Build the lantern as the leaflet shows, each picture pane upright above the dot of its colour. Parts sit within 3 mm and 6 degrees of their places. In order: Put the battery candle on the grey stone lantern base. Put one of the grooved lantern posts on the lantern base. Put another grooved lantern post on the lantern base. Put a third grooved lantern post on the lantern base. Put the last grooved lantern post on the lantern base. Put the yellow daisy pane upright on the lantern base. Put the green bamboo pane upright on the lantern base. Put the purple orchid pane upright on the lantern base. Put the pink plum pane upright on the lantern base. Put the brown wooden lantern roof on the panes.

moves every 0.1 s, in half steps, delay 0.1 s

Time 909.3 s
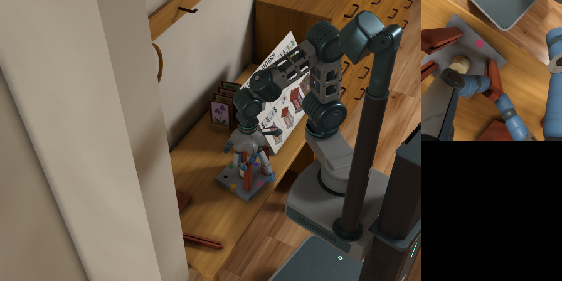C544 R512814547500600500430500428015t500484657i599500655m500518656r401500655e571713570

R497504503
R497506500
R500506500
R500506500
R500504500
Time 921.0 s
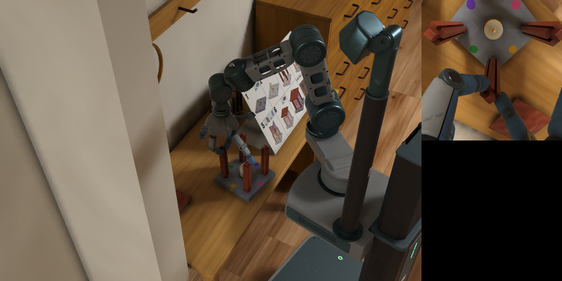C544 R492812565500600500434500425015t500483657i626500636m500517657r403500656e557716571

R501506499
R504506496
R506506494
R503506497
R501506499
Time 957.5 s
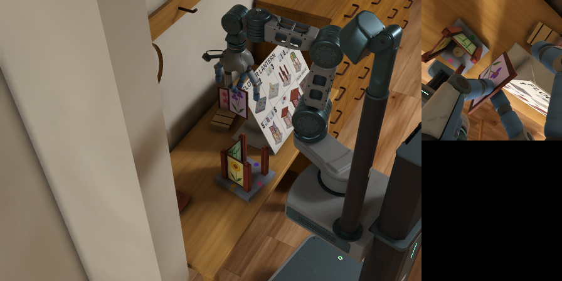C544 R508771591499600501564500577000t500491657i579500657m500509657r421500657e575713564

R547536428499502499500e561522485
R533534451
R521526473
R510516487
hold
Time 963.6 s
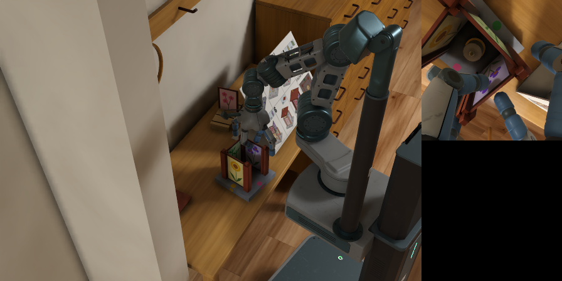C544 R518814575500600500566500575017t500482657i579500657m500518658r421500657e581714567

R493404535500490500500
R484398555499484499500
R478402572500482497500
R472414589501484499500
R471424599500484500500
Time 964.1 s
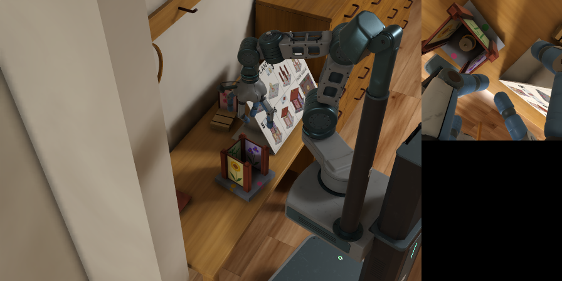C544 R515790586500600500558500582017t500482657i579500657m500518658r421500657e585714569

R468440607500484500500
R463456614501484499500
R458474617501484499500
R454490618501482501500
R453502621501482501500
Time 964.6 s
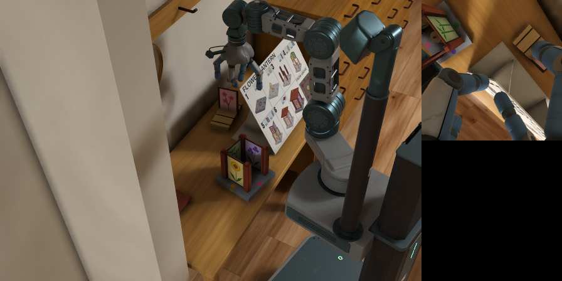C544 R506775614501600499545500589017t500482657i579500657m500518658r421500657e568713577

R456512621501482501500
R465536613501484501500
R476562602501490501500
R494590579501500501500
R505608557501508501500e495528538
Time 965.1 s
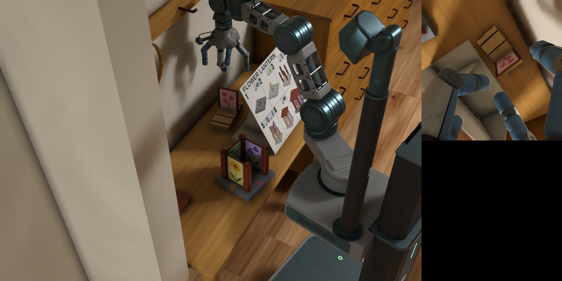C544 R497782644500600499532501595017t500482657i579500657m500518658r421500657e550723596

R510608538503510500500e503524528
R511598528503510500500e500520523
R505574517501506501500
R500548506501504501500
R501524501
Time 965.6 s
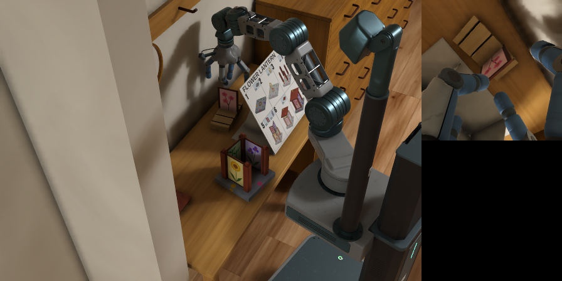C544 R498808654500600499539500592017t500482657i579500657m500518658r421500657e548729604

hold
hold
hold
R499512501
R499524504
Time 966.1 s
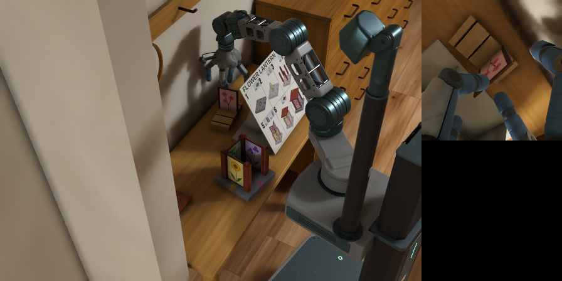C544 R498811655500600500540500592017t500482657i579500657m500518658r421500657e548729605

R500534503
R499536501
R500528500
R500520500
hold
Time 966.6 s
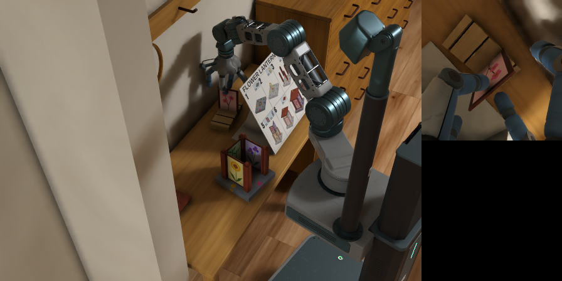C544 R498819655500600500540500592017t500482657i579500657m500518658r421500657e547732606

hold
hold
Rt500510499m500493499
R500500500
Rm500492499
Rm500494499
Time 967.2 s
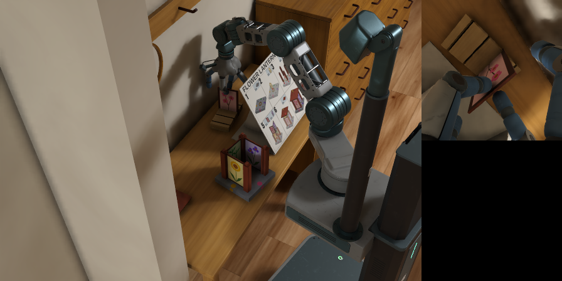C544 R498820655500600500540500592006t500489657i579500657m500513657r421500657e546732606

Rt500502500m500493499
Rt500504499m500491497
Rt500505498m500489495
Rt500507497m500487493
Rt500508496
Rt500509495
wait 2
R500488500
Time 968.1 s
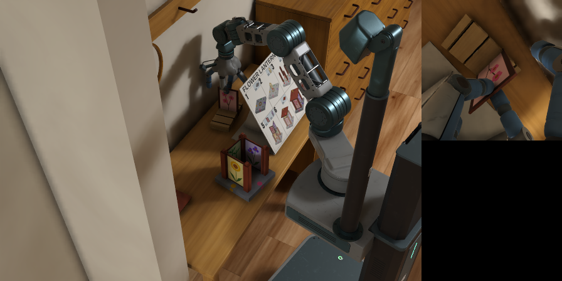C544 R498820655500600500540500592000t500491657i579500657m500509658r421500657e546732606

R500470500500498500500
R501448496500494500500
R502430490500488500500
R497414477500478500500
R493406465500468500500
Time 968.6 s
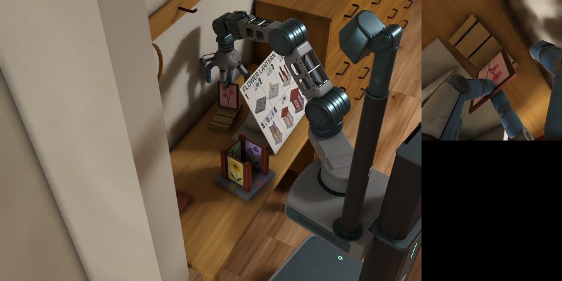C544 R498807654500600500533500594000t500491657i579500657m500509658r421500657e549727602

R488406450500460500500
R485408439499458499500
R485418428499460499500
R487428418499462499500
R487436407499464499500
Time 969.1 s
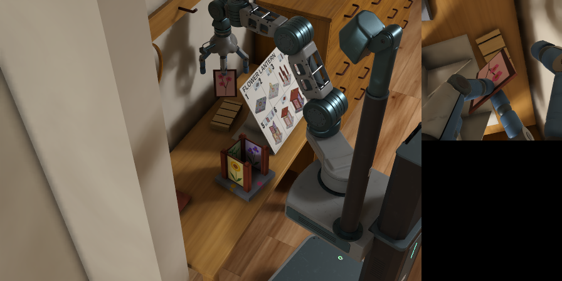C544 R495785640500600500501500600000t500491657i579500657m500509658r421500657e551721594

R487442401499464499500
R488452397500464500500
R494460394500466500500e524486459
R511470391499468499500
R529482390499468499500
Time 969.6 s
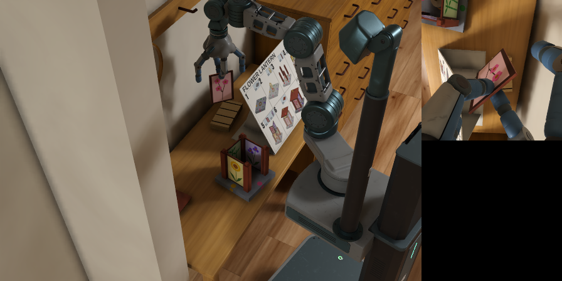C544 R492770613499600501468499595000t500491657i579500657m500509658r421500657e557716581

R544492390499470499500
R552498393499472499500
R558506396499472499500
R560512399499470499500
R563516399499472499500
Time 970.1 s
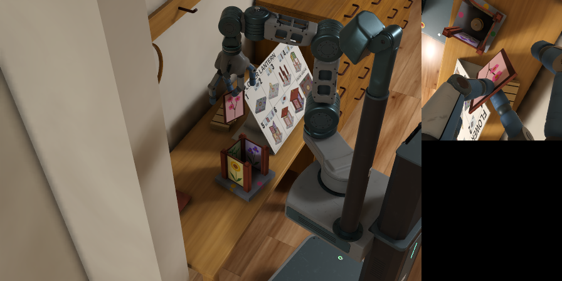C544 R504768584499600500443500582000t500491657i579500657m500509658r421500657e575713572

R563520402499474499500
R553530409499478499500
R539538423500484497500e525506526
R520540452499490499500
R506536480
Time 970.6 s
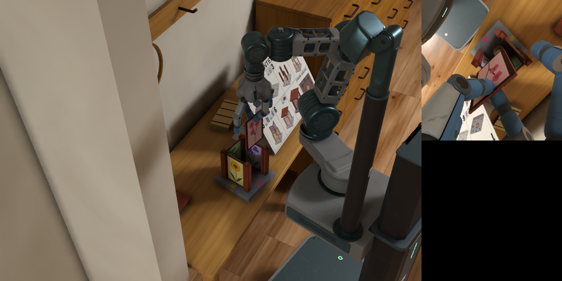C544 R519775560500600500426500567000t500491657i579500657m500509658r421500657e589715575

R499524496
R499510499500500500500
hold
hold
hold
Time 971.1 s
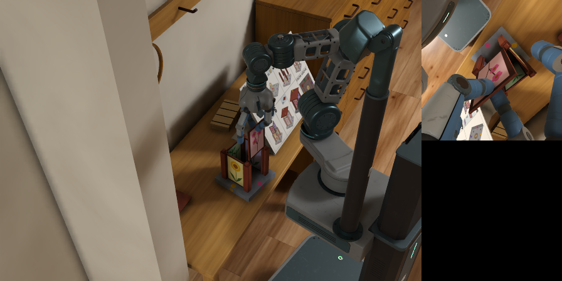C544 R520780557500600500425500566000t500491657i579500657m500509658r421500657e589715576

R499500501
R499502501500502500500
R496504501
R496506501500502500500
R499508501
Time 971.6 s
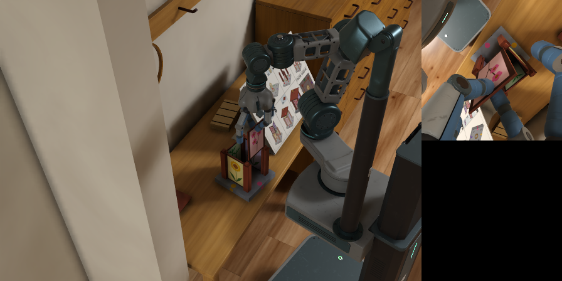C544 R519780557500600500425500567000t500491657i579500657m500509658r421500657e589715575

R501510501
R501508499
R499508499
R500508500
R501508501
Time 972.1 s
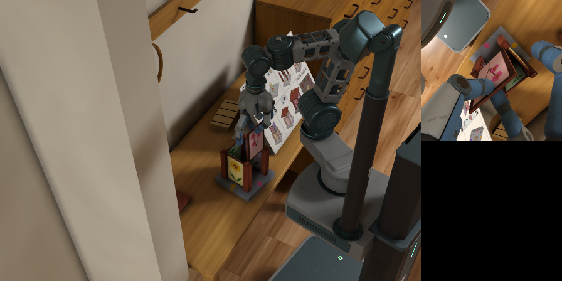C544 R519783557500600500426500567000t500491657i579500657m500509658r421500657e589715575

R500508500
R500510500
R500508500
R500504500
hold
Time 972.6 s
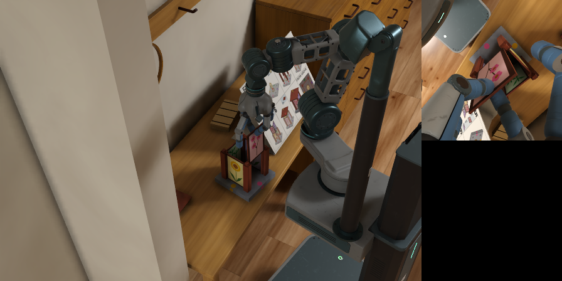C544 R519785558500600500426500567000t500491657i579500657m500509658r421500657e589715575

hold
R500510500
R501520499
R503534497
R503546497
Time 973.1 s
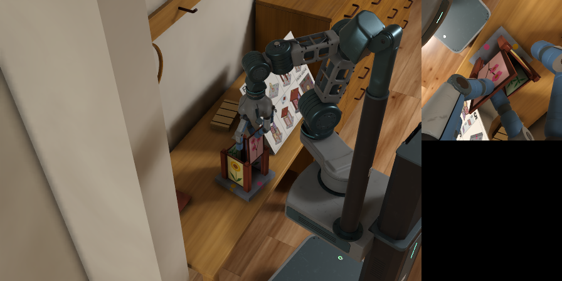C544 R519788557500600500426500567000t500491657i579500657m500509658r421500657e589715575

R503556497
R504560496
R503558497
R503558500
R500554500
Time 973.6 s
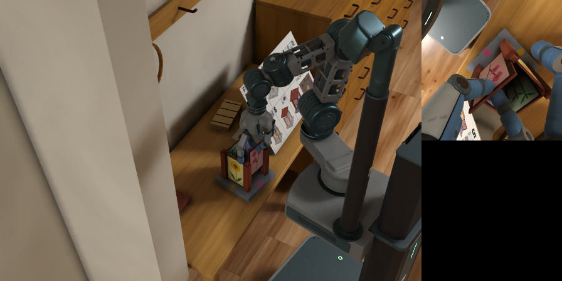C544 R520804556500600500426500567000t500491657i579500657m500509658r421500657e586714575

R500548500
R500540500
R500530500
R500520500
R500514500
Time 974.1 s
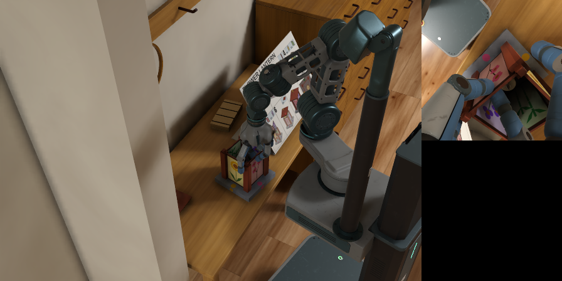C544 R520815557500600500426500567000t500491657i579500657m500509658r421500657e580713573

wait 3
Rt500501500m500499499
Rt500501500
Rt500499500m500501500
Rt500497500m500502500
Rt500495500m500504500
Rt500483499i522500495m500516499r478500495
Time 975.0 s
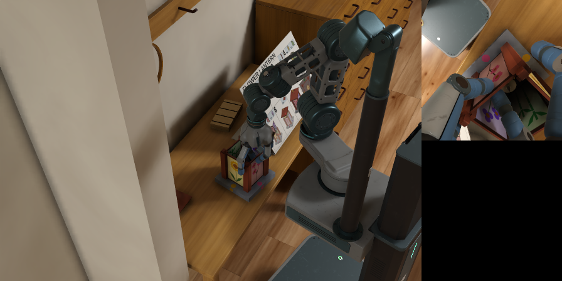C544 R520816556500600500426500567003t500490658i579500657m500511658r421500657e579713573

Rt500486499i530500492m500514499r471500492
Ri531500489r469500489
Rt500498500i523500489m500504500r478500489
Ri513500492r487500492
R500496500i512500491r488500491
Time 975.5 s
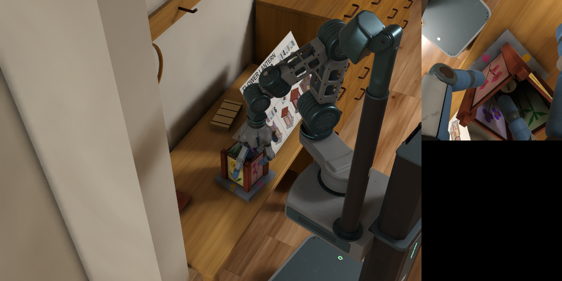C544 R520816556500600500426500567032t500474657i611500648m500525657r389500648e579713573

R500484500r492500494
R497468503i506500495r494500495
R487444504
R473424507
R438426502r499500499
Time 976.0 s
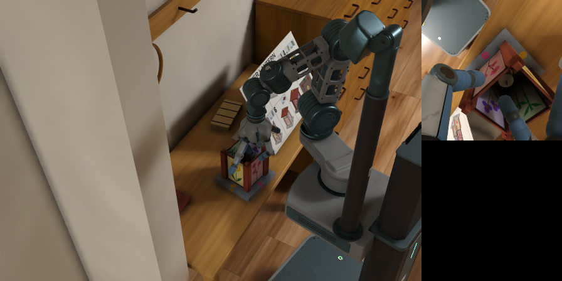C544 R518807557499600500426500567032t500475657i624500638m500526657r377500639e583714573

R404442493
R381472482
R373498470e374502472
R372512466500502500500
R373520465500504500500
